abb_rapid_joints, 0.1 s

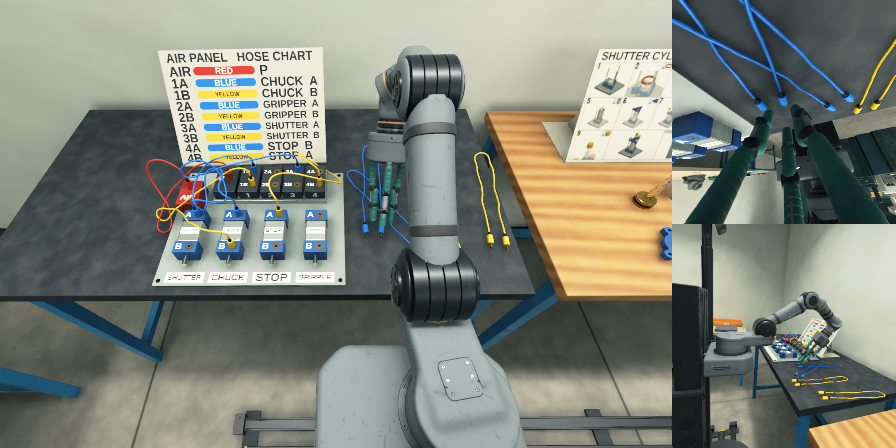R joints -9 7 48 81 -29 106 122, 477 56 52, -60 6 -80, 31 -90 -30, 32. Torso joints 716. Base. Head 0 55. Camera 12 168 689, 57 0 -82, 0 -100 0
MoveAbsJ [-9.0,7.0,48.3,81.2,-29.1,105.9,122.2], vmax, fine, tool0;
g_MoveTo 31.6;
Set_torso [715.8];
Set_base [0.0,0.0,0.0];
Set_head [-0.1,55.0];

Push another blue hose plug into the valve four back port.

MoveAbsJ [-5.7,3.6,59.4,68.4,-34.9,119.0,115.4], vmax, fine, tool0;
Set_base [0.0,-0.1,0.0];
